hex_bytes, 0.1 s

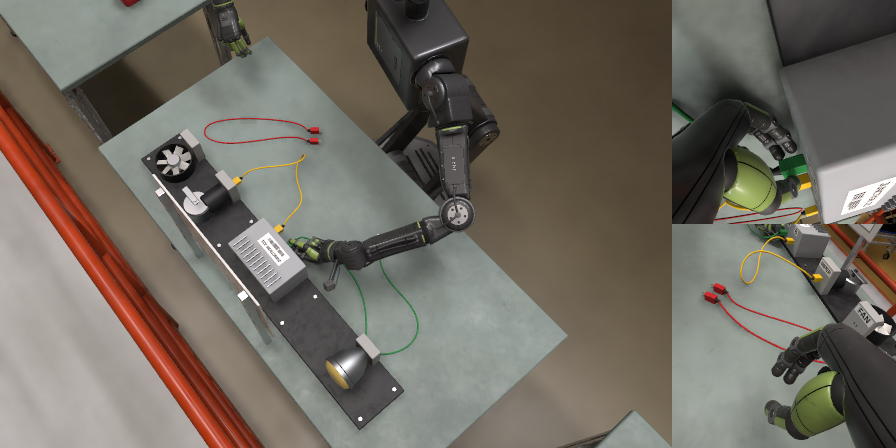R -338 1626 1344, 32 95 -2, -4 0 -100, 25, tips 15 27 124, 24 66 125, 6 67 125, -10 40 66, -21 39 60. L -184 1732 708, -89 3 45, -6 -100 -4, 22, tips 13 -29 123, 24 -66 126, 7 -66 125, -10 -41 57, -22 -40 52. Base. Camera 1787, -3 91 41, 100 3 0

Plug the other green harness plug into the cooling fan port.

800800800800800800BE68008008008008008008008008008008008008008008008077FE7DE800800800BDB80A8138038008008008017F480280080080080180E800800800800
